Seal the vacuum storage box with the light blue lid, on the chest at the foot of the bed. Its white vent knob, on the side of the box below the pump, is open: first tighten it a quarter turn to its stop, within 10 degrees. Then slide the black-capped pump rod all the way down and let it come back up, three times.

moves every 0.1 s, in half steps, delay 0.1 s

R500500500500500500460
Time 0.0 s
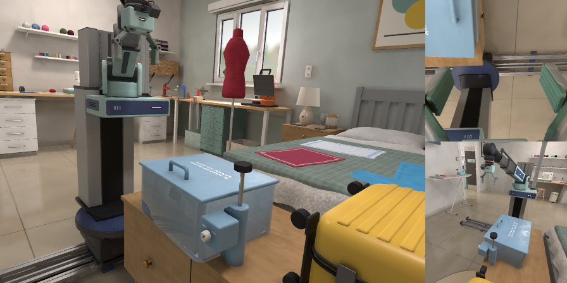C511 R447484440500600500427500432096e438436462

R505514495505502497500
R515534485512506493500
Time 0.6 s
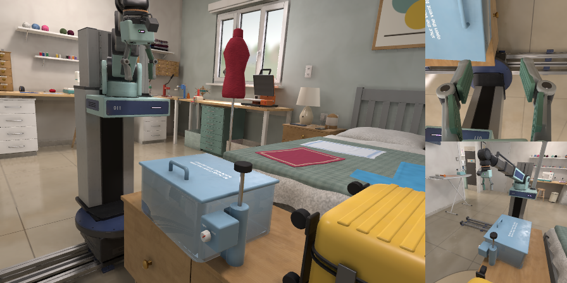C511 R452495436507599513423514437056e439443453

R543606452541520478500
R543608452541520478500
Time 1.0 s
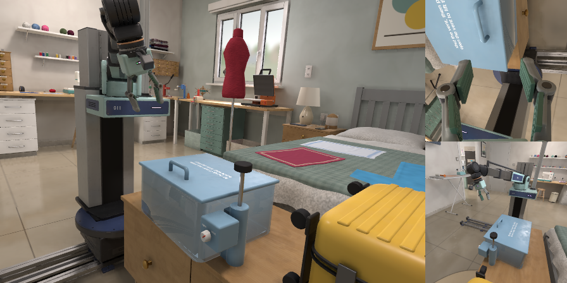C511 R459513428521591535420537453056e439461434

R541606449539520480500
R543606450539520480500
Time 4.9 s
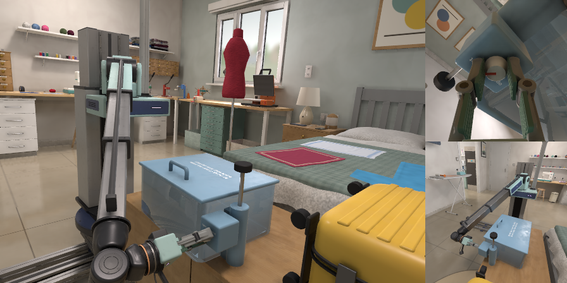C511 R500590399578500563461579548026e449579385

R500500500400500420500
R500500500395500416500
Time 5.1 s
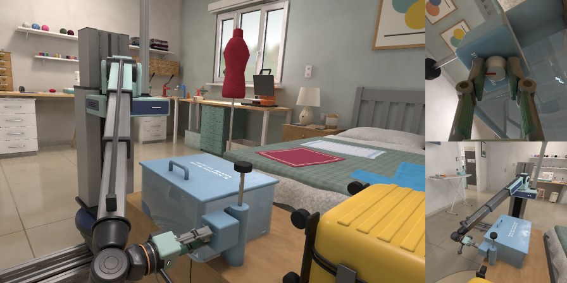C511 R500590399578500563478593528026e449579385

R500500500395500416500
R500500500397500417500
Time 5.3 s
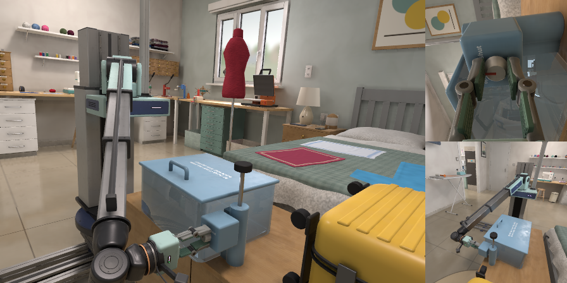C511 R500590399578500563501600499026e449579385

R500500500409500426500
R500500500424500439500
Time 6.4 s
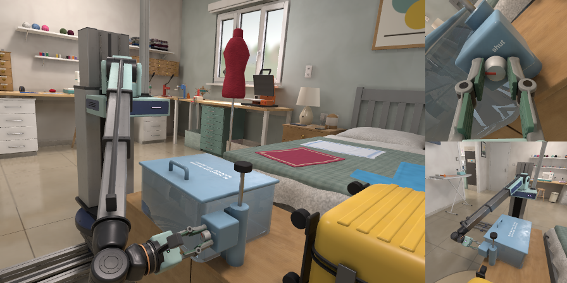C511 R500590399578500563547567442030e449579385

hold
R500500500500500500500
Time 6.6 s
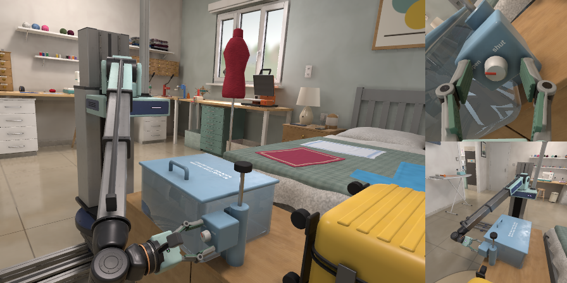C511 R500590399578500563547566441057e449579385

R499500498499500502500
R490498491496500507500
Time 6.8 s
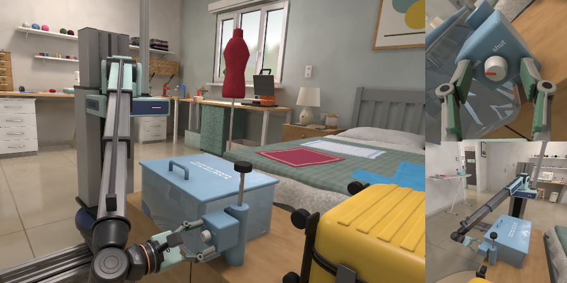C511 R500590399578500563547565441057e449579385

R478494483487500515500
R471478477480500526500
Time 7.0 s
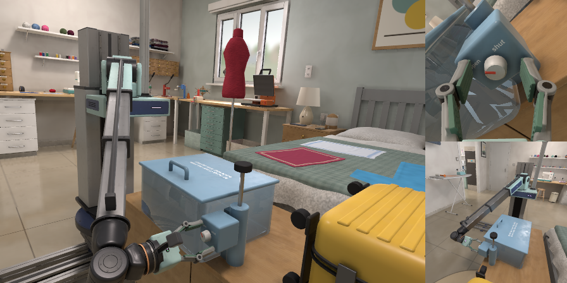C511 R500590399578502563546566440057e449578385

R470460475474500532500
R476442481471500537500
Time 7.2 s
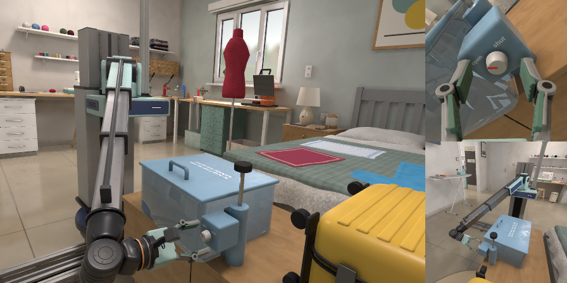C511 R497588397577512562541565436057e447573384

R485430487469500537500
R495420496468500539500
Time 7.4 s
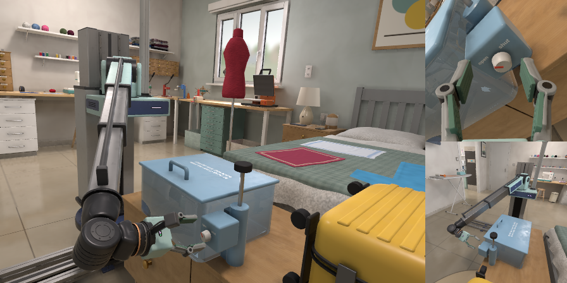C511 R495583395575525561534564431057e446563383

R504414501469500537460
R510412507470500539460
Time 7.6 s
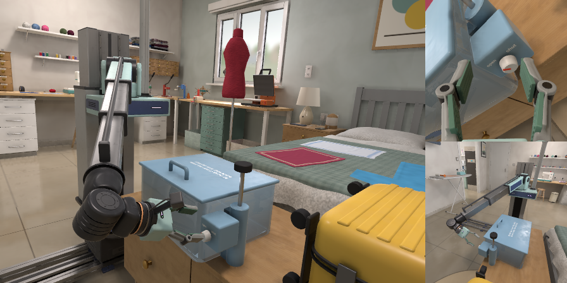C511 R495576395572539558527560425057e446550384

R514412510471500537460
R519410514469502537460
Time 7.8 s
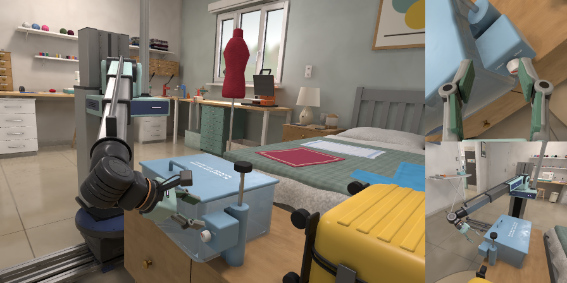C511 R495569395567552554521556420043e449537387

R524410517469500537468
R528412520469500537500
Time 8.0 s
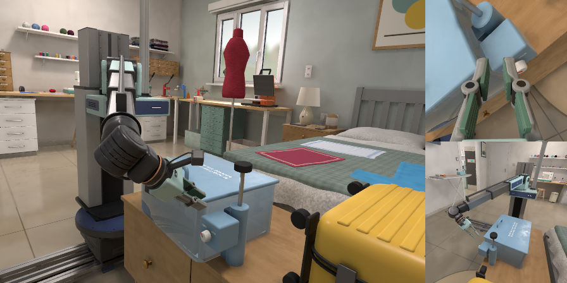C511 R497561396561563548515551415017e453524391

R533414524470500539500
R536418527470500539500
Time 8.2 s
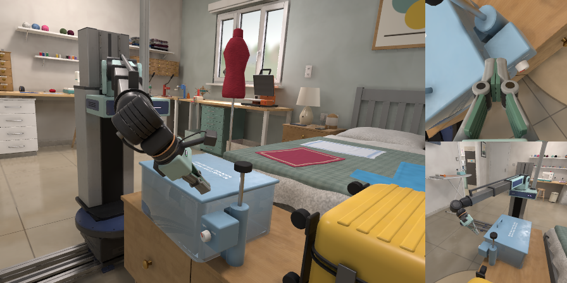C511 R499554398553573542510545411000e459512396

R541420530471500537500
R546426536469500537500
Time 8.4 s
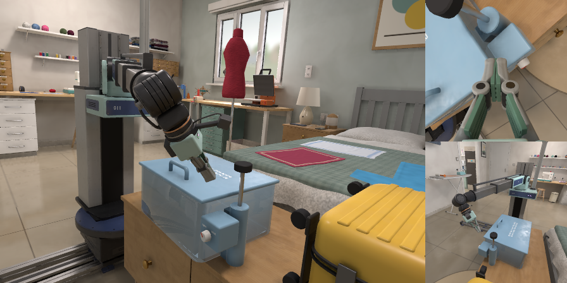C511 R502547400544582536505537407000e465501401

R549430539469500537500
R555440542469500537500
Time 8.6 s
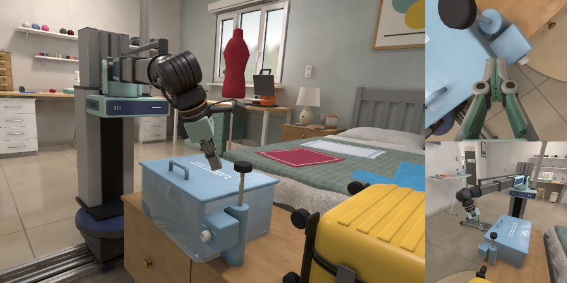C511 R506541403535589528501529404000e473491408

R560452546471500537500
R565468549471500537500
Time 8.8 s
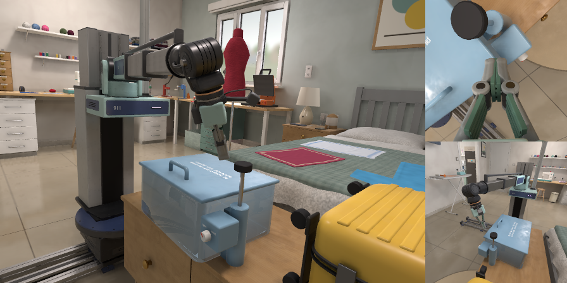C511 R511536407525595520499521402000e482483415

R568482552471500537500
R562494546474500532500
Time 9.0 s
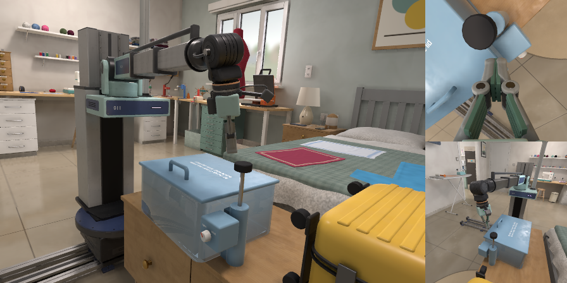C511 R516533411514598512497512401000e492478423

R547502538478500525500
R529504523487500515500
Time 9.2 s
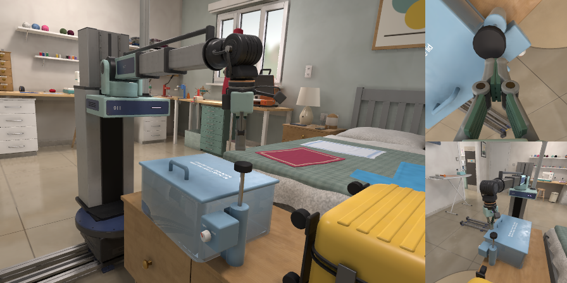C511 R522532415505600504496504400000e502477431

hold
hold
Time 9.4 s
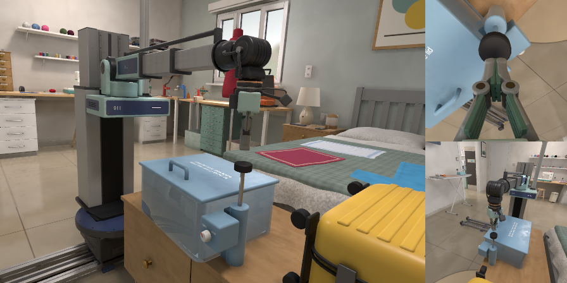C511 R524533417500600500496500400000e507477436

hold
hold
R499534502
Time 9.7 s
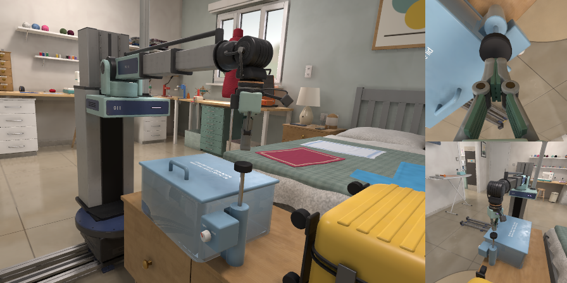C511 R524533417500600500496500400000e508477436

R499568502
R499604502
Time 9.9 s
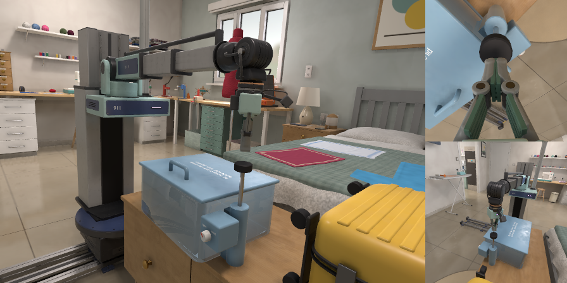C511 R524535417500600500496500400000e508477436

R500618500
R499622502
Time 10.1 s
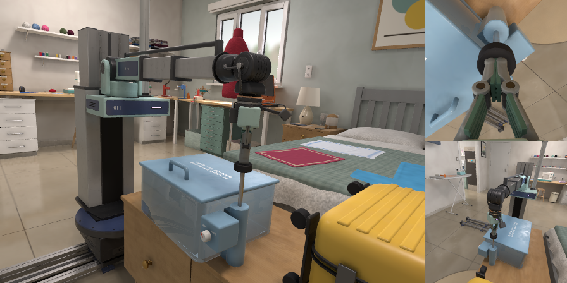C511 R524544417500600500496500400000e508484437

R499620502
R499602502
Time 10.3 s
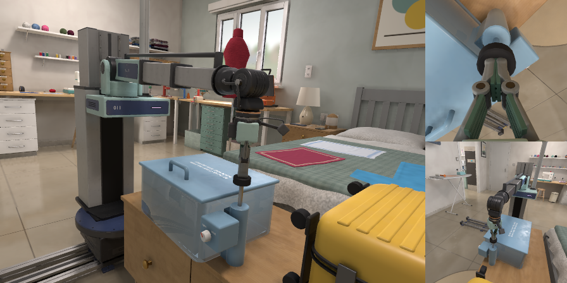C511 R524553417500600500496500400000e508493437

R499578502
R500550500
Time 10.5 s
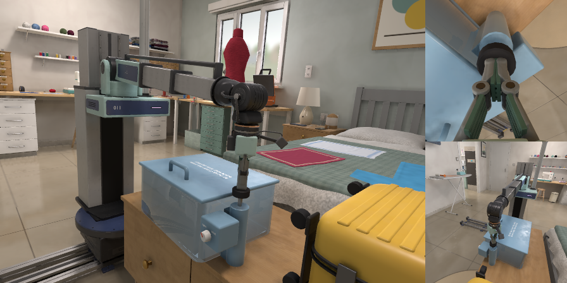C511 R524561417500600500496500400000e508500437

hold
R500518500
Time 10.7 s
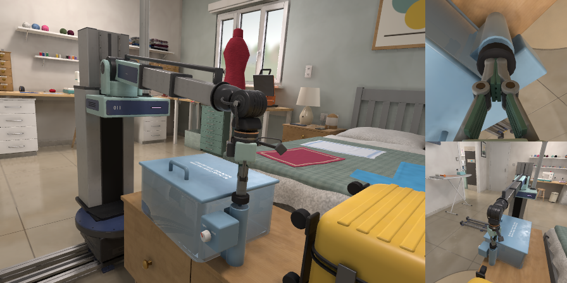C511 R524564417500600500496500400000e508504437

hold
hold
hold
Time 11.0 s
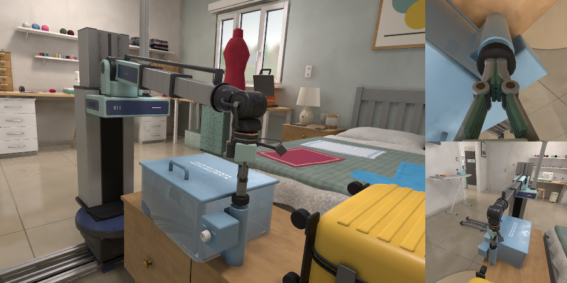C511 R524564417500600500496500400000e508505436

R499514502
R499516502
hold
R500512500
R500488500
